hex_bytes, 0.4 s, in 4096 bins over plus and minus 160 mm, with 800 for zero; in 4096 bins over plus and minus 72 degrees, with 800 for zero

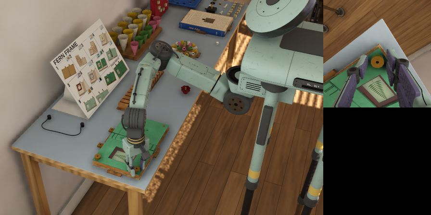R -76 1171 1077, 0 100 1, -85 0 -53, 36. Base. Camera 1220, 1 63 77, 100 -1 0

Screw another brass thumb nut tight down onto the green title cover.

7DE7E27808017FC7C6AEA800800800
